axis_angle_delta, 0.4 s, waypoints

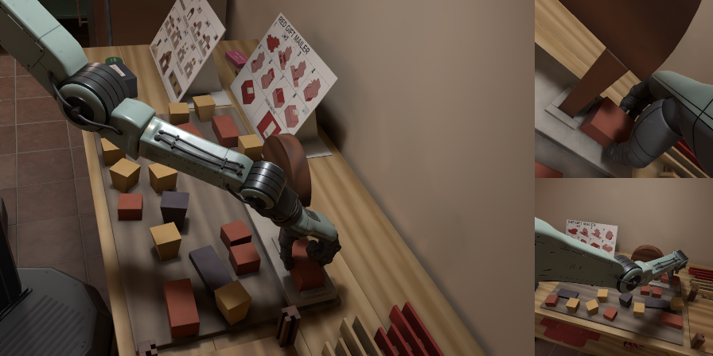R 795 169 79, 8 -9 -99, 71 70 -1, 49, tips 20 21 149, 31 89 150, 8 89 150, -13 51 68. Base. Camera 941 -586 926, -25 73 -64, 90 41 12

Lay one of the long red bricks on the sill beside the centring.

position: -0.1 0.3 -0.3; rotation: -0.66 -0.75 0.00 2.7; gripper: 3.4; thumb: 0.2 2.8 -0.6; index: -0.1 -1.5 -0.3; middle: -0.1 -1.4 -0.4; ring: 0.0 -0.1 0.1
base: 0.0 0.0 0.0
